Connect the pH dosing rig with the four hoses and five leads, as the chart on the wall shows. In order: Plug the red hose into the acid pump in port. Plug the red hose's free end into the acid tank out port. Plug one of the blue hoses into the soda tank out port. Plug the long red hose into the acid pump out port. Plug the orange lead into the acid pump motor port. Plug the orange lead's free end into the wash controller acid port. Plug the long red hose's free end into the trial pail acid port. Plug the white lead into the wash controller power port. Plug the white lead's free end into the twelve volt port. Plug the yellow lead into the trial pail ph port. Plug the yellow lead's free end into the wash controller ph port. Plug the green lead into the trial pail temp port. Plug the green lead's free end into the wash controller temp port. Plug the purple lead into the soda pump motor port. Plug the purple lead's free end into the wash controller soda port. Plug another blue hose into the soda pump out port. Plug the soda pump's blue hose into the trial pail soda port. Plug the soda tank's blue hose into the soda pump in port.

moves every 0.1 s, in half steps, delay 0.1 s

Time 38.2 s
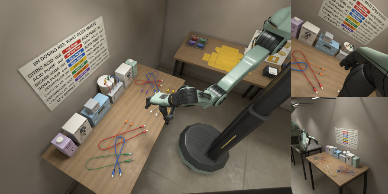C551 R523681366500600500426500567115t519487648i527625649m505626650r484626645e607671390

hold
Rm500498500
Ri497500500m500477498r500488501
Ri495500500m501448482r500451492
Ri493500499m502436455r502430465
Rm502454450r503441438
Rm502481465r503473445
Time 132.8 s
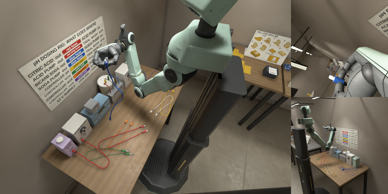C551 R462619390518500402402509482001t521541628i525568630m508554575r486552567e504699423

R536498586500524500500
R539498585500526500500
R542500582500528500500
R543500580500528500500
R543500580502530501500
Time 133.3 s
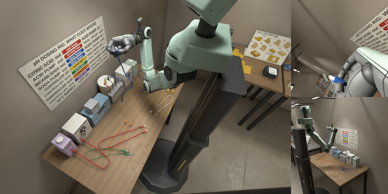C551 R471619414492500400401509508001t521541628i525568630m508554575r486552567e519698433

R545500579502530501500
R550500578500532500500
R553502575500532500500
R556502572500532500500
R560504569500534500500
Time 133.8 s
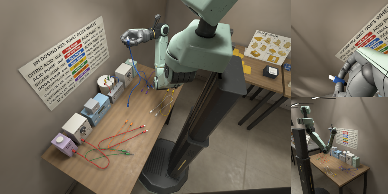C551 R483619436462500407408509538001t521541628i525568630m508554575r486552567e536698439

R562506568499536502500
R563506566499536502500t503509496
R563506566500536500500
R564508564500536500500
R566510563500536500500
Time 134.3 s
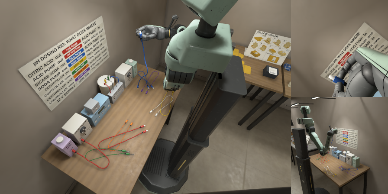C551 R499621455433500426426509567001t522540628i525568630m508554575r486552567e552698438

R568514559500538500500
R571516556500538500500
R572518553500538500500
R573520551500540500500
R569524549501538498500
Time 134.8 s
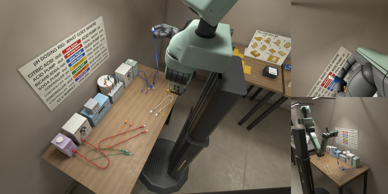C551 R518625473411500455455509589001t522540628i525568630m508554575r486552567e565700431

R565530550501534498500
R560542550501528498500
R556552551501522498500
R550560549501516498500
R542562543501512496500
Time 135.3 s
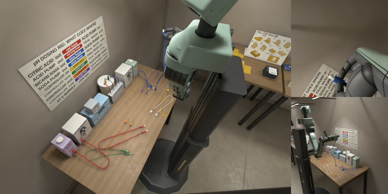C551 R536638489402501481481509598001t522540628i525568630m508554575r486552567e569704422

R523540525
hold
hold
Rt501506498i501494498
R500498500498502499500t501504499i500496499
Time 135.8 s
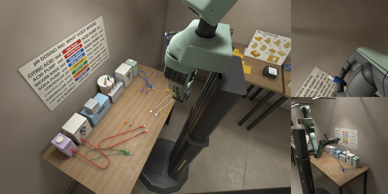C551 R539644492401503484484508598001t522540628i525568630m508554575r486552567e569705420

Ri501496498m500500501
R508510507501502498500r500500501
R523538524501504498500
R537560537501508496500
R543568544501510496500
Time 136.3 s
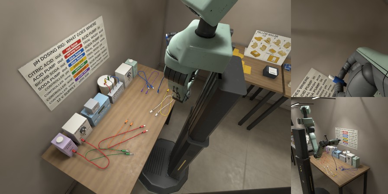C551 R544651497401504488488509599002t522540629i525568631m508554576r486552568e569706419

R542568548500510494500t502506498i501494498
R539566549499510491500t502507497i501494497
R537564550500510487500i501493496r500500499
R534562553501510485500t501508496i501492495
R532560557500510483500t501509496i501491495
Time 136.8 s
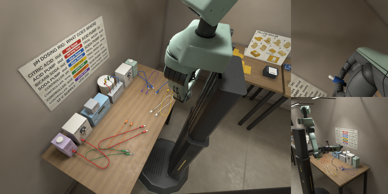C551 R554668510401512495496509600002t523540628i525568631m508554576r486552568e570705420

R531560561499510480500m500500499
R526560561499510478500
R519564558498508478500
R508566559496508475500
R494568555495506474500
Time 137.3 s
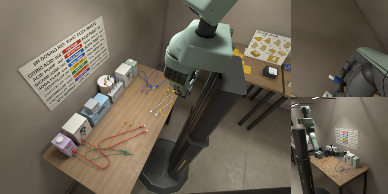C551 R561687527405530502505510599001t522540628i524568630m508554575r486552567e573701426

R482568553493504474500
R475570550491504473500
R469570548492502471500
R465570542490502471500
R461572535490502471500
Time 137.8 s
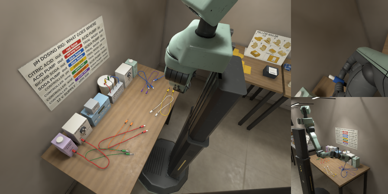C551 R555710542416555499510516598001t522540628i524568630m508554575r486552567e568697435

R455574524490500471500
R451572512488500470500
R449572500487500472500
R446572490487498472500
R445572486485498471500
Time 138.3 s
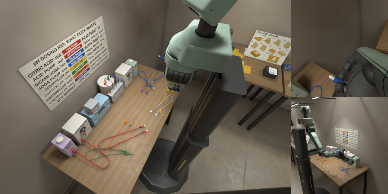C551 R544729544432573492514524596001t522540628i524568630m508554575r486552567e561697437

R445570486485500473500
R444568483486502475500
R440566478486508475500
R438564472482514478500
R437558470484516481500
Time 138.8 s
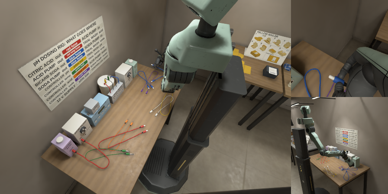C551 R529749539450585482524533591001t522540628i524568630m508554575r486552567e549700435

R438556466483518483500
R444552468484520486500
R453540476487516489500
R466528483489510494500
R484512492t501506498i501493497
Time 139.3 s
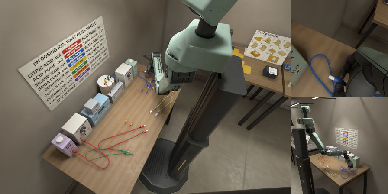C551 R514763531459588476543542580001t522540628i524568630m508554575r486552567e538703432

R499502497t501503499i501496498
R503500499500500500500m500500501
Rr500500501
hold
hold
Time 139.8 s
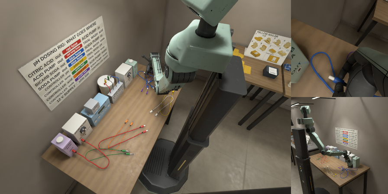C551 R513764530459588476544542579002t522540629i525568631m508554576r486552568e537702432

hold
R500498500
hold
R496502499
R482510496
R475520493
R474526495
